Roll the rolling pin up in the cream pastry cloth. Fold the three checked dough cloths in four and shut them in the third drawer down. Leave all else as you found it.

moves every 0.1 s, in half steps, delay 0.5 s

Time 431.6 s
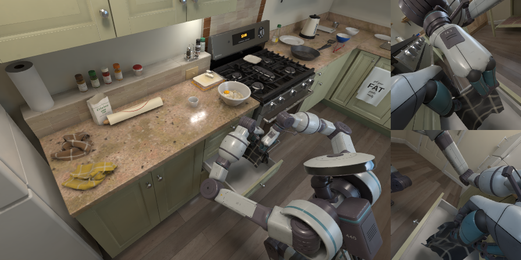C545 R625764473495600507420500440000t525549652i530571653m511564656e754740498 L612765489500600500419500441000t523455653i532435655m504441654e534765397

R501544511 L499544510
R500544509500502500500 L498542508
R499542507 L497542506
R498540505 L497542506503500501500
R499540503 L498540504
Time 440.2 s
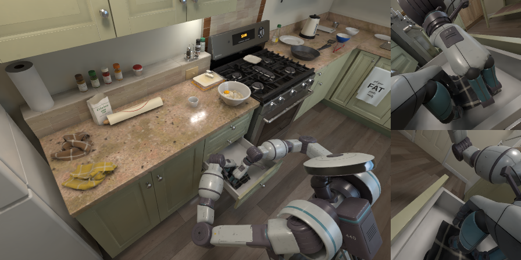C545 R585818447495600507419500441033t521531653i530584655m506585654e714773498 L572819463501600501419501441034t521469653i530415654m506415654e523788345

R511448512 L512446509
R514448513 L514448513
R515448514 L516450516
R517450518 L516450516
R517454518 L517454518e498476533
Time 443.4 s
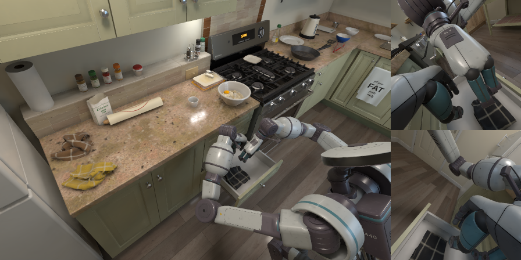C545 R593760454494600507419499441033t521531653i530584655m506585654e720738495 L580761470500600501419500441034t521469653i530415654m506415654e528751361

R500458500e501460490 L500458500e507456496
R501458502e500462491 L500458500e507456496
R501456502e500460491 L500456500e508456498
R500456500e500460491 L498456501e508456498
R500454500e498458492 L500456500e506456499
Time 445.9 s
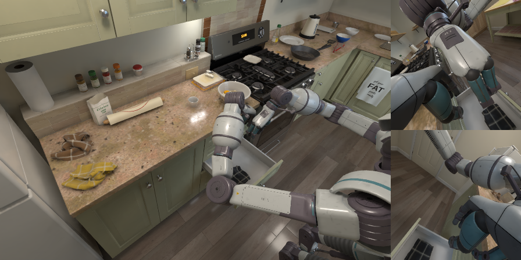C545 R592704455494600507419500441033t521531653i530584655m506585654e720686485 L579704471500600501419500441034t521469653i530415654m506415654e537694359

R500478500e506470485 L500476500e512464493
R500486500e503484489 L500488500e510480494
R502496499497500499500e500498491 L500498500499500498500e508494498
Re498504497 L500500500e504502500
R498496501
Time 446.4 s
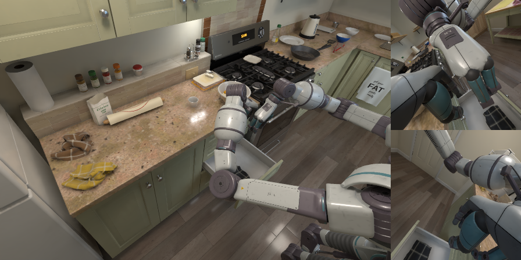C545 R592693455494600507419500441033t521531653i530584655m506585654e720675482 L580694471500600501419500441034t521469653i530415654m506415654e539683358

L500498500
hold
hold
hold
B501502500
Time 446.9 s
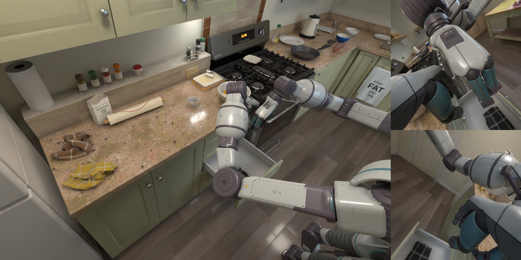C545 R593691455495600506419499441033t521531653i530584655m506585654e720674480 L580692470501600500419501441034t521469653i530415654m506415654e541681357

B501504500
B502507500
B503510500
B505513500
B505515501
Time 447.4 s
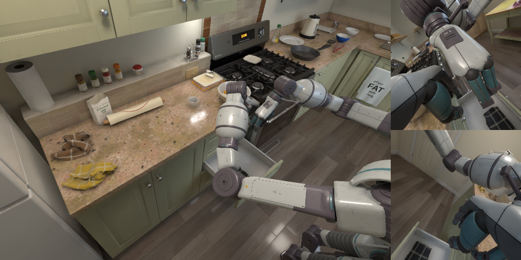C545 R592691455495600506419499441033t521531653i530584655m506585654e720674480 L580692470501600500419501441034t521469653i530415654m506415654e541680357

B506518501
B507520501
L499498498 B508523500
B508525500
B509527500
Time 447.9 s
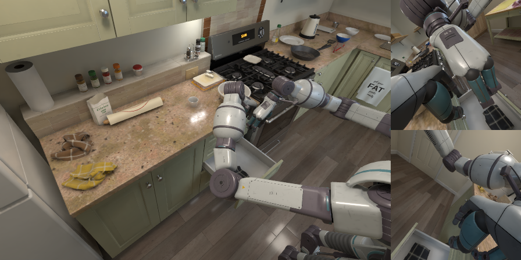C545 R589691453494600506419499441033t521531653i530584655m506585654e716674479 L576692469500600500419501441034t521469653i530415654m506415654e537680356

R499500498 B509529501
B510531501
B511533501
B512535501
B512536501
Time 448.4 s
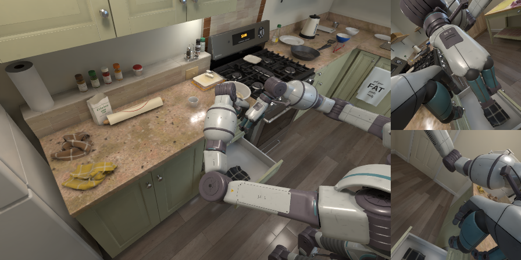C545 R576691449494600506419499441033t521531653i530584655m506585654e702674475 L563692465501600500419501441034t521469653i530415654m506415654e523680351

B512537501
B512538501
B513540501
B514541501
B514541501
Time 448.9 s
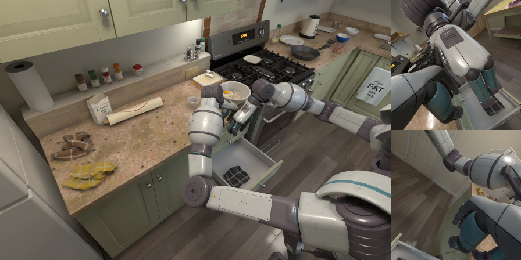C545 R561691444494600506420499441033t521531653i530584655m506585654e688674470 L548692460500600501419501441034t521469653i530415654m506415654e509680346

B514541501
B514542501
B514542501
B513542501
B513542501
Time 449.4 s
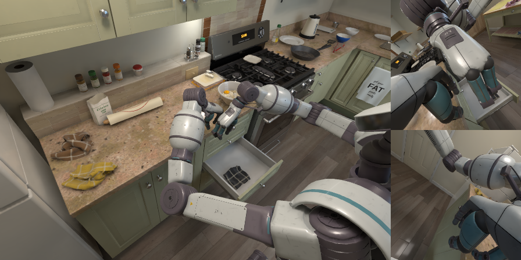C545 R538691436494600506420499440033t521531653i530584655m506585654e663674462 L525692452500600501419501441034t521469653i530415654m506415654e485680337

B514541501
B514540501
B513539501
B512539500
B512538500
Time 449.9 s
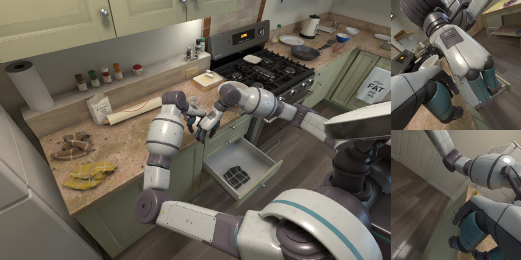C545 R518691429494600506420499440033t521531653i530584655m506585654e645673456 L505692445501600501420501440034t521469653i530415654m506415654e467680331

B512536501
B512534501
B511533501
B510531501
B510529501
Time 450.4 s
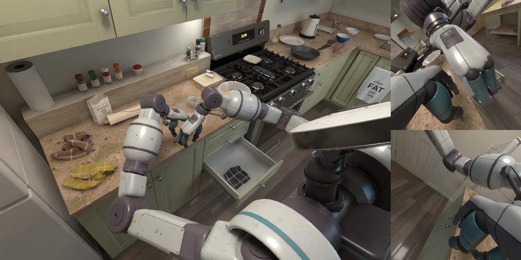C545 R494691421494600506420499440033t521531653i530584655m506585654e620674448 L482692437501600500420501440034t521469653i530415654m506415654e443680322

B509527501
B508525500
B507523500
B507521500
B506518501
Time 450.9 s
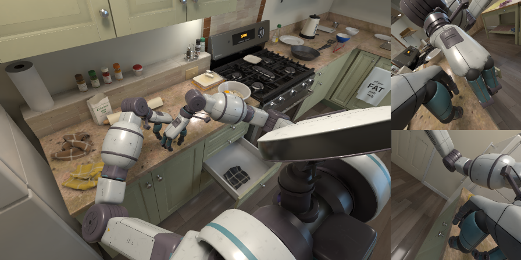C545 R478691415495600506420499440033t521531653i530584655m506585654e606674443 L465692431501600500420501440034t521469653i530415654m506415654e429680317

B505515501
B504512500
B503510500
B503507500
B502504500
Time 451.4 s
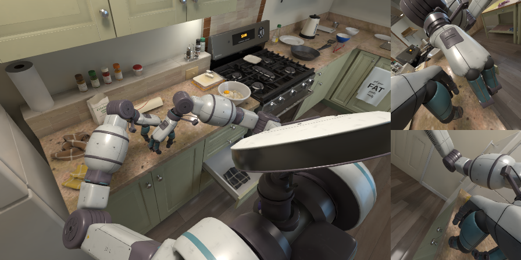C545 R464691410494600506420499440033t521531653i530584655m506585654e591673438 L451692426501600501420501440034t521469653i530415654m506415654e414680312

hold
hold
hold
hold
hold
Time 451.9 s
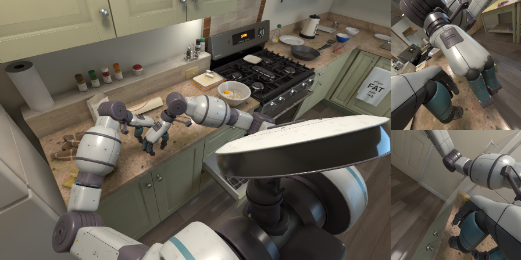C545 R459691408494600506420499439033t521531653i530584655m506585654e586673437 L446692424501600501420501440034t521469653i530415654m506415654e410680310

L497500499t500501500i500499500m500499500
R503496505500504500500t500497500i500504500m500504500 L491496496500494500500t500505500i500496500m500495500
R506492510498506501500t500493500i500507500m500507500 L483488491500488500500t500508500i500493500m500492500
R507486517497510499500t500492500i500508500m500508500 L475482484502482499500
R509486520496514500500 L465478479503476498500
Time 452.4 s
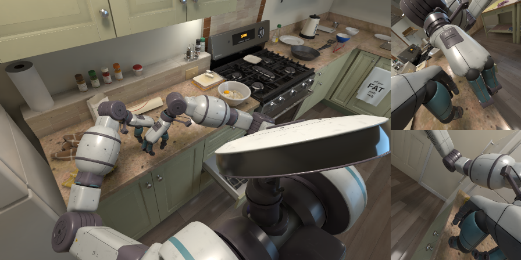C545 R459691409494600506420499439033t521531653i530584655m506585654e586673437 L446692424501600501420501440034t521469653i530415654m506415654e410680310

R508482523496516500500 L456474475503472498500
R507482524496518500500 L450474473501470497500
R505480525496520500500 L449472474502468499500
R504482523496520500500 L449476474502466499500
R501484522496518500500 L446478473502466499500
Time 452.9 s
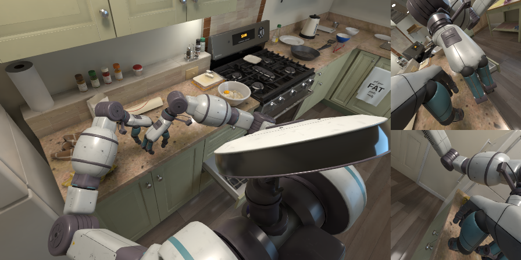C545 R460689411495600505417498444047t521525653i530592655m506592654e589673437 L442689422501600501426501432048t521476653i530408654m506408654e407680305

R497486520496518500500 L446482473501468497500
R495490519495520498500 L444486474502468499500
R493492516497520499500 L441490473502468499500
R489492513499520498500 L444492474502468499500
R488494511499522498500 L444492474500468500500
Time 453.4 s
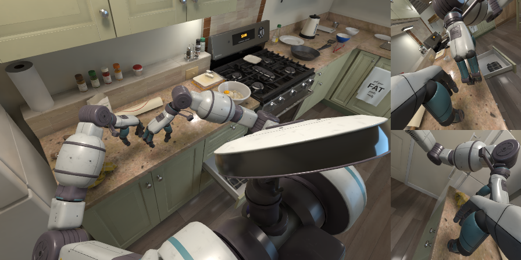C545 R462684417495600501409496459050t521523653i530593655m506593654e592671438 L429682415502600503449504414049t521477653i530408654m506407654e402679293

R485494511499522498500 L442494475498466501500
R483496510502522499500 L441496476497466499500
R480496509502522499500 L438496475497468499500
R479496507501524497500 L438496475498468501500
R475496505501524497500 L436496476498468501500
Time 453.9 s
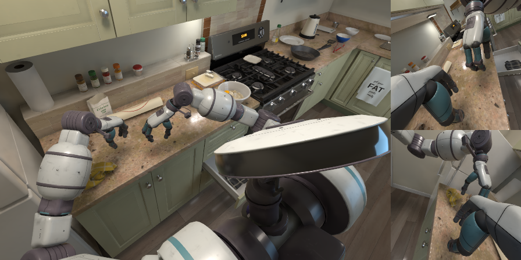C545 R460682421496600499404496474050t521523653i530593655m506593654e592670438 L416679409502600505473505404049t521477653i530408654m506407654e399678283

R471496502502522499500 L437496478498468501500
R471498502502522499500 L434496477498466501500
R469498502502524499500 L434498477498466501500
R465498499502524499500 L434498477497468499500
R465498499501522497500 L434500477497468499500
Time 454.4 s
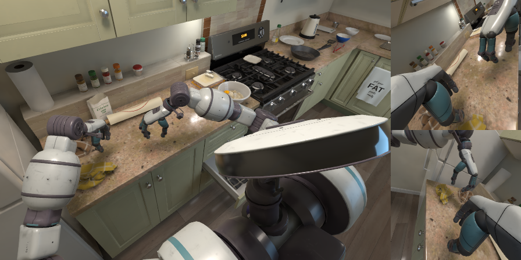C545 R455680424498600499400498497050t521523653i530593655m506593654e586669439 L398678402501600503506503400049t521477653i530408654m506407654e396675273

R464498497501520497500 L437498478498470501500e492484486
R467498498502518499500 L444500481498474501500
R472500495500514500500e471494498 L455500486498478501500
R480500497500510500500 L469500490499484503500
L484498495499492503500
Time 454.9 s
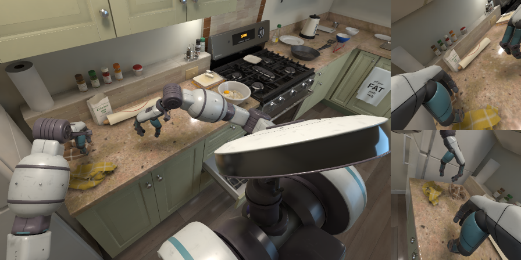C545 R447680424499600500402499518050t521523653i530593655m506593654e577669438 L381677396501600502535501406049t521477653i530408654m506407654e395673269

R497500499
hold
R500500500
R500500500500502500500
hold
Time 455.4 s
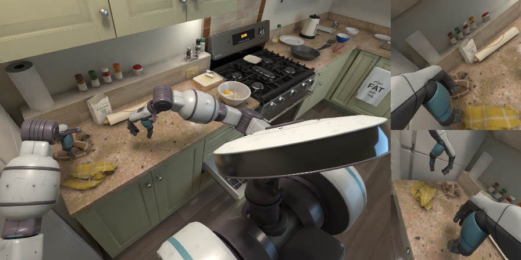C545 R440680423500600500405500530050t521523653i530593655m506593654e570668438 L369677392500600501553500415049t521477653i530408654m506407654e394671267

hold
R493504495t500499500i500501500m500501500 L501498497
R483510491500502500500t500495500i500504500m500504500 L501494493500502500500
R472516484500504500500i500505500m500505500 L501492486503504501500
R463518480500506500500 L502490483503506501500
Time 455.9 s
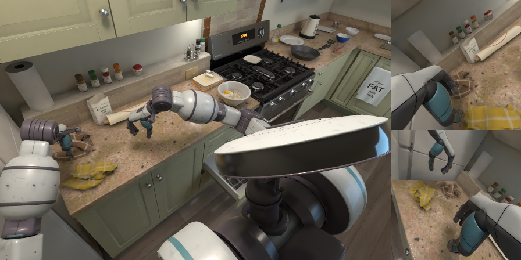C545 R440680423500600500405500531050t521523653i530593655m506593654e570668438 L369677392500600500553500415049t521477653i530408654m506407654e394671267

R457522474500508500500 L503488480503508501500
R454526471502508499500 L502484478503508501500
R453528469503508501500 L501486477504506502500
R451526470501508502500 L503486477504508502500
R451526470500508500500 L503486477503508501500
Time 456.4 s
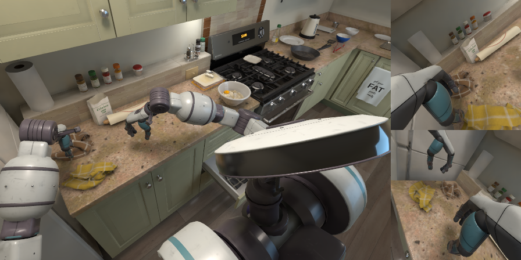C545 R436682421500600499406500533058t521519653i530597655m506597654e564669436 L369676390499600501551501414049t521477653i530408654m506407654e394670264

R452526472500508500500e454506480 L501484477503508501500
R452526472501508502500e454506480 L502486478504508500500
R454526471501508502500e456508479 L503486477504506500500
R456526472500508500500 L502486478503506501500
R461520476501508502500 L501486481503506501500
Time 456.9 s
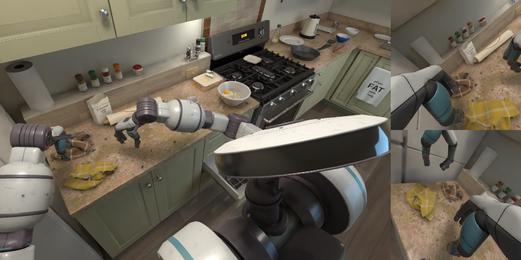C545 R423688414500600500408500540059t521518653i530598655m506598654e552673431 L370672385498600504545505411049t521477653i530408654m506407654e393669257

R470518480 L501492486503506501500
R478512485501504502500 L501494490
R489506493
R496502498
hold
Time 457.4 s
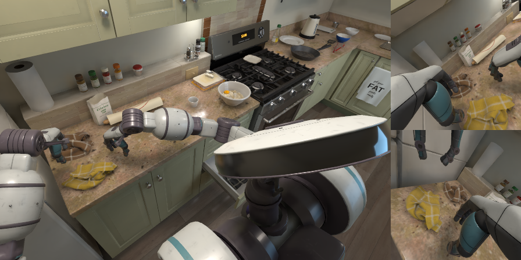C545 R412694407500600499411501546059t521518653i530598655m506598654e542674426 L370669380497600507540508409049t521477653i530408654m506407654e393668251

L500500500
hold
hold
R501500502498502501500t500501500i500499500m500498500
R502502503493504504500
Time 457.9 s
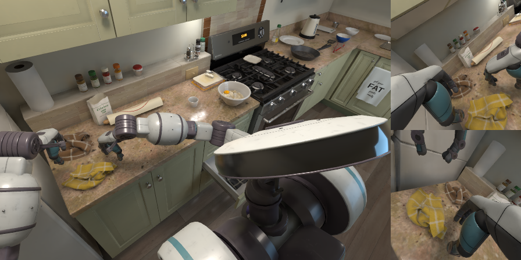C545 R407697404500600500413500549059t521518653i530598655m506598654e538676423 L370667378497600508538509408049t521477653i530408654m506407654e393667248

R504504502491508508500
R505506504487512510500i500499500
R505506504484514512500
R505510504482514513500
R505514504483514514500
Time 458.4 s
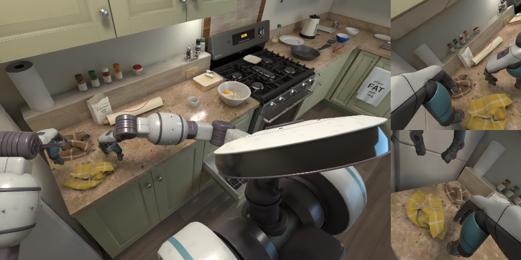C545 R407697404498600498413500550058t521519653i530598655m506597654e538676423 L370667378497600508538509408049t521477653i530408654m506407654e393667248

R505518504481516515500
R505520502481516515500e531536489
R503520501483516514500
R504520502484514512500
R503522501485512511500
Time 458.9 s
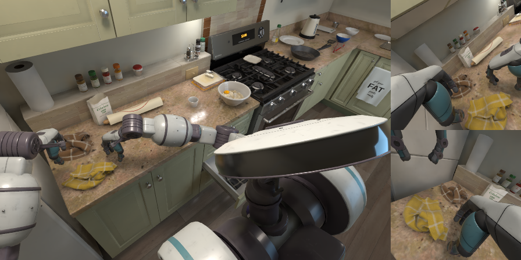C545 R408699404489598486419499559057t521519653i530597655m506597654e543682422 L370667378497600508538509408049t521477653i530408654m506407654e393667248

R497524499491508508500
R492528493
R488530491
R487530489
R491526492
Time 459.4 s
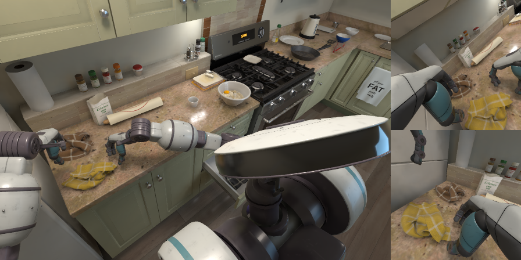C545 R408704404473592472429500570057t521519653i530597655m506597654e551693418 L370667378497600508538509408049t521477653i530408654m506407654e393667248

R493516495
R496508498
hold
hold
Rt500502500i500498500m500498500
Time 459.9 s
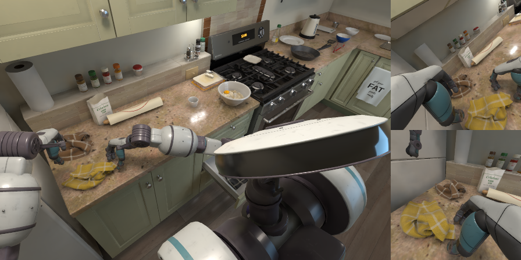C545 R406711402472591471429500571057t521519653i530597655m506597654e550697415 L370667378497600508538509408049t521477653i530408654m506407654e393667248

Rt500505500i500495500m500495500
Ri500495500
Rt500504500i500495500m500495500
Rt500504500i500495500m500495500
Rt500504500i500495500m500495500
Rt500504500i500495500m500495500
Rt500504500i500495500m500495500
